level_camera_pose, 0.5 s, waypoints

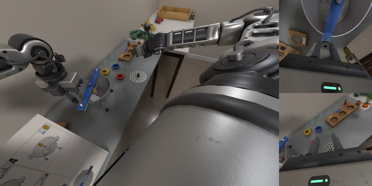R -19 323 559, -51 58 64, 78 0 63, 40. L -258 337 232, 1 100 0, 100 -1 2, 27. Base. Head -46 52. Camera 513, 0 79 61, 100 0 0
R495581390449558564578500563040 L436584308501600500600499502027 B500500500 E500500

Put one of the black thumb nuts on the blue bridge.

L436589308501600500600499502018
